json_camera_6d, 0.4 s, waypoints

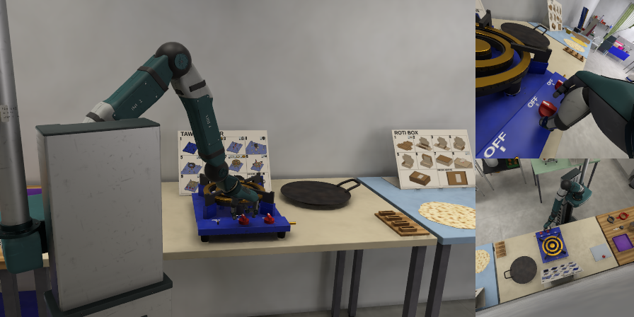R 24 195 1423, -8 85 52, 96 -7 26, 34, tips 15 13 124, 15 80 126, 6 44 74. Base. Camera 1464, 3 -97 -26
{"arm": {"position": [0.024, 0.195, 1.423], "rotation": [-0.252, -0.524, 0.813, 0.964, -0.065, 0.256], "gripper": 0.034, "thumb": [0.015, 0.013, 0.124], "index": [0.015, 0.080, 0.126], "middle": [0.006, 0.044, 0.074]}, "base": [0.000, 0.000, 0.000]}

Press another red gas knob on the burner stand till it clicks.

{"arm": {"position": [0.024, 0.179, 1.421], "rotation": [-0.606, -0.223, 0.764, 0.795, -0.133, 0.592], "gripper": 0.034, "thumb": [0.015, 0.013, 0.124], "index": [0.015, 0.080, 0.126], "middle": [0.006, 0.044, 0.074]}, "base": [0.000, 0.000, 0.000]}
